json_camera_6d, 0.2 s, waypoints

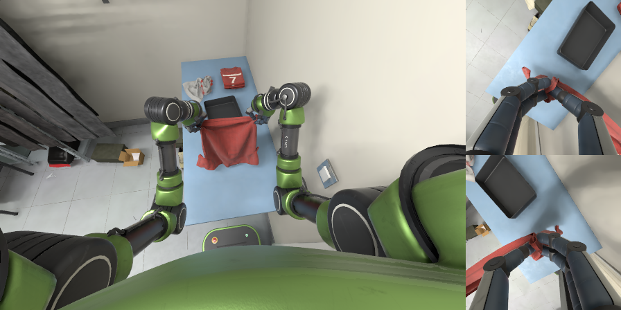R 107 -150 723, -3 22 97, 93 36 -5, 0, tips 0 -15 143, 12 -2 144, -12 -2 145. L -152 -118 706, -4 23 97, 73 -65 19, 0, tips 0 16 143, 12 3 143, -12 2 145. Base. Head -8 62. Camera 1823, 0 -47 -88
{"right": {"position": [0.107, -0.150, 0.723], "rotation": [0.361, -0.907, 0.217, 0.932, 0.358, -0.053], "gripper": 0.000, "thumb": [0.000, -0.015, 0.143], "index": [0.012, -0.002, 0.144], "middle": [-0.012, -0.002, 0.145]}, "left": {"position": [-0.152, -0.118, 0.706], "rotation": [-0.680, -0.720, 0.142, 0.732, -0.654, 0.190], "gripper": 0.000, "thumb": [0.000, 0.016, 0.143], "index": [0.012, 0.003, 0.143], "middle": [-0.012, 0.002, 0.145]}, "base": [0.000, 0.000, 0.000], "head": [-0.141, 1.083]}

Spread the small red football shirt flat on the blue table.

{"right": {"position": [0.107, -0.150, 0.723], "rotation": [0.361, -0.907, 0.217, 0.932, 0.358, -0.053], "gripper": 0.000, "thumb": [0.000, 0.009, 0.131], "index": [0.012, -0.018, 0.134], "middle": [-0.012, -0.021, 0.134]}, "left": {"position": [-0.152, -0.118, 0.706], "rotation": [-0.680, -0.719, 0.142, 0.732, -0.654, 0.190], "gripper": 0.000, "thumb": [0.000, -0.010, 0.130], "index": [0.012, 0.019, 0.133], "middle": [-0.012, 0.021, 0.132]}, "base": [0.000, 0.000, 0.000], "head": [-0.142, 1.082]}
